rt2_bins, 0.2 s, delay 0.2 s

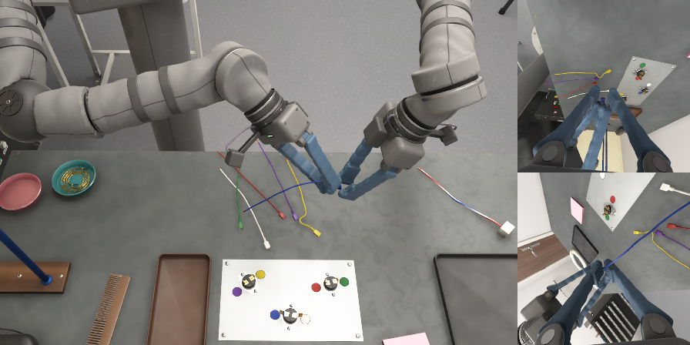R 579 209 151, 53 50 -69, -63 -31 -71, 3. L 587 243 143, -7 -40 -92, 96 -26 4, 17. Camera 950 -39 805, -54 17 -82, 30 95 0

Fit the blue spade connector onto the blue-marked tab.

0 128 128 128 128 128 128 255 129 131 133 128 128 128 221
